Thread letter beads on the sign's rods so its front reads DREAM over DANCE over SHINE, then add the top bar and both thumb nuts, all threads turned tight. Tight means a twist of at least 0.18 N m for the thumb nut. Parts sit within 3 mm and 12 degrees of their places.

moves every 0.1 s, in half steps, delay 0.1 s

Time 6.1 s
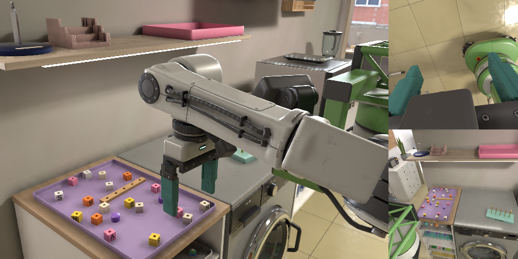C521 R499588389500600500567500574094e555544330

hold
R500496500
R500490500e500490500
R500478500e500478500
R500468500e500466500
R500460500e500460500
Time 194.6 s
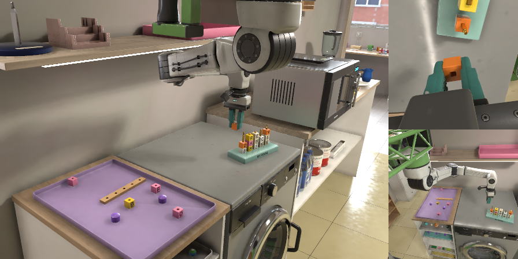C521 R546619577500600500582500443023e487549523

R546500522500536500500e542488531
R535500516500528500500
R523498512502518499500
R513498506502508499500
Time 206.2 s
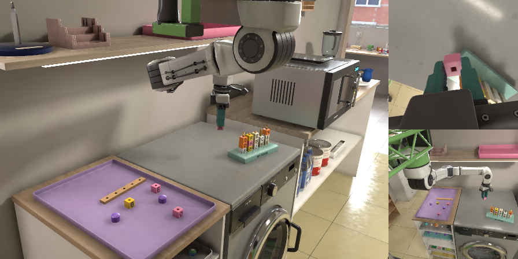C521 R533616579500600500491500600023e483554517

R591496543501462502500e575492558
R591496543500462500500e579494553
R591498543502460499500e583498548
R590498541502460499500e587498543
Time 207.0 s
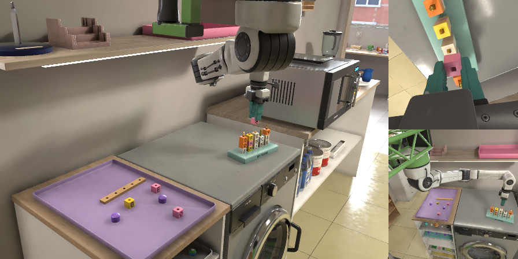C521 R570616597500600500440500580023e517551536

R521498511502490499500
hold
R500498500
R502500499
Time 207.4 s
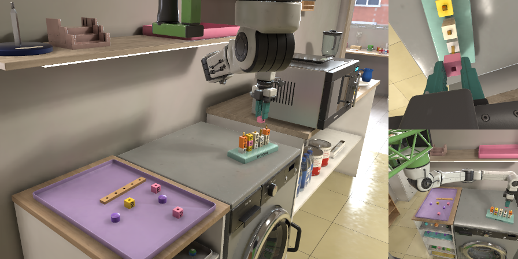C521 R574615599500600500434500575023e520551536

hold
hold
hold
R503510501
R505522504499500503500
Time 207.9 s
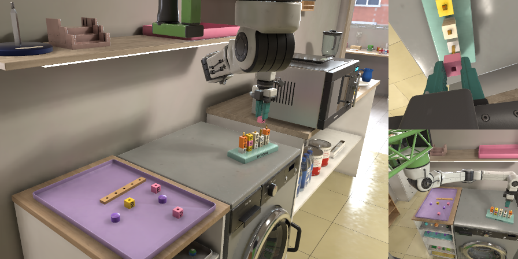C521 R575616599500600500435500576023e520552536

R505530504
R504532502
R500530500
R502526499
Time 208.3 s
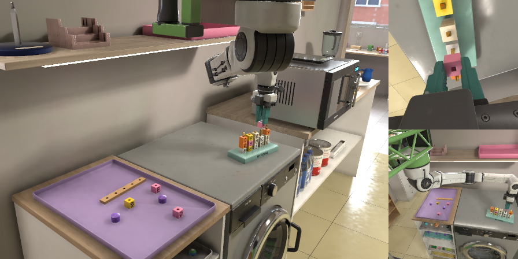C521 R575623599499600500435500576023e524554536

R500524500
R500526500
R500526500
R500522500
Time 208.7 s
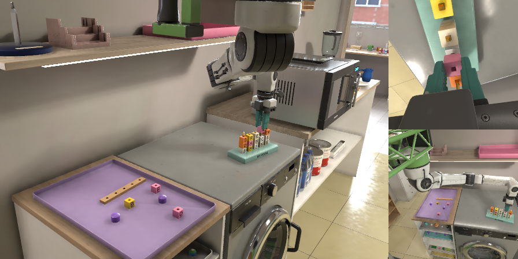C521 R575628599499600500435499576023e525557535

R500518500
R500516500500500500510
hold
hold
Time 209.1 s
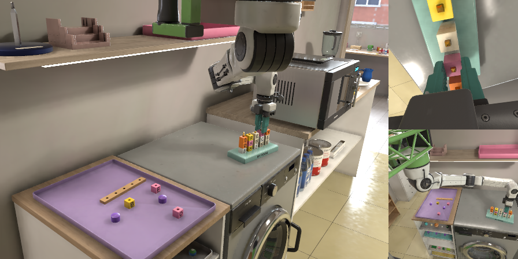C521 R575632599499600500435500576023e526558535

hold
hold
hold
hold
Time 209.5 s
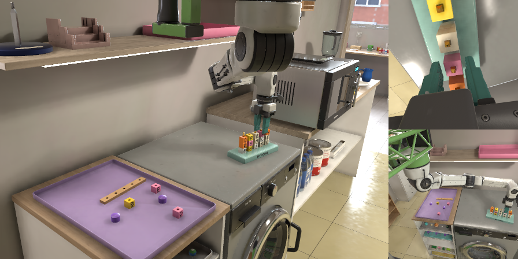C521 R575632599499600500435500576033e526558535

hold
R500482500
R498462497500502500500
R488446491502510499500e462476502
R475442482500520500500
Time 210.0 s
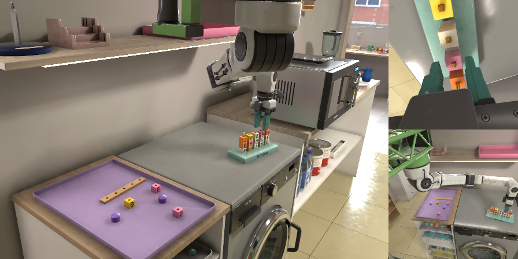C521 R574625599499600501437499578033e522555535

R459458471499528498500
R446482460497536499500
R435496455498540501500
R435500455500540500500e422504468
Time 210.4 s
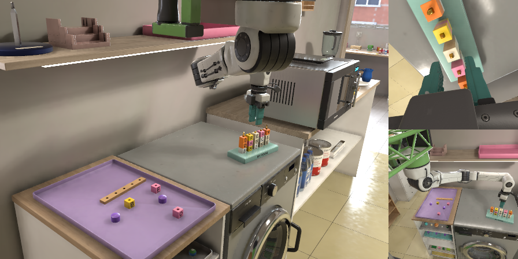C521 R564619591499600500458499591033e507555531

R437502454500538500500e426502465
R435500455498538501500e431502462
R435500455498540501500e434502460
R435502455499540498500e435500458
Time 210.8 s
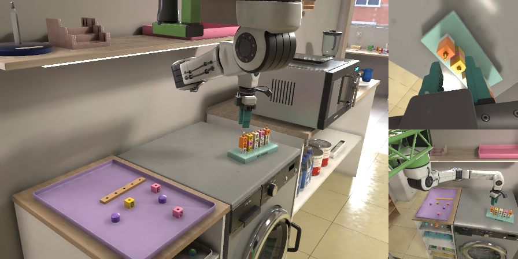C521 R550620582499600501485499599033e492556523

R437506454499540498500
R438506456498540501500
R438508456498538501500
R436510457498538501500e445494451
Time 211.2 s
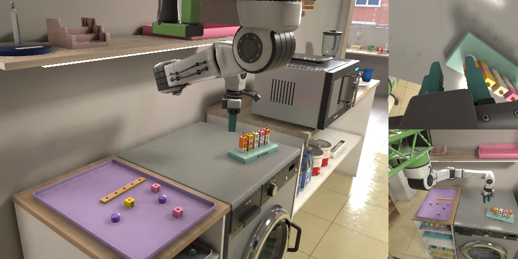C521 R537621572500600501514499599033e479556513

R435510455500540500500
R435510455500540500500
R437512454497538499500
R438512456498538501500e456490447
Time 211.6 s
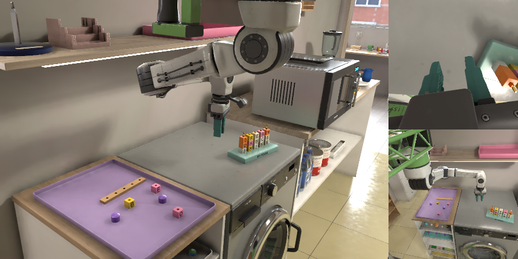C521 R523624563500600501542499591033e468555501

R438512456500540500500e458486446
R436510457500540500500e460486442
R436512457500540500500e464488440
R438512456498540501500e467488441
